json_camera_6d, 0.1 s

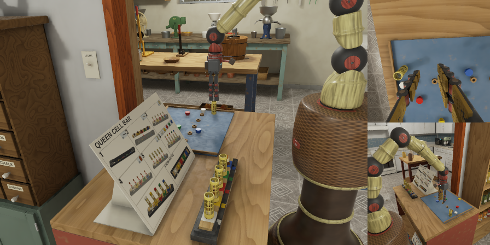R 152 -134 1358, 4 91 41, -31 40 -86, 39. Base. Camera 595, -4 -91 -42
{"arm": {"position": [0.152, -0.134, 1.358], "rotation": [0.951, 0.090, -0.297, -0.308, 0.398, -0.864], "gripper": 0.039}, "base": [0.000, 0.000, 0.000]}

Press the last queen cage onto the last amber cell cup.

{"arm": {"position": [0.155, -0.151, 1.414], "rotation": [0.951, 0.094, -0.295, -0.307, 0.409, -0.859], "gripper": 0.039}, "base": [0.000, 0.000, 0.000]}
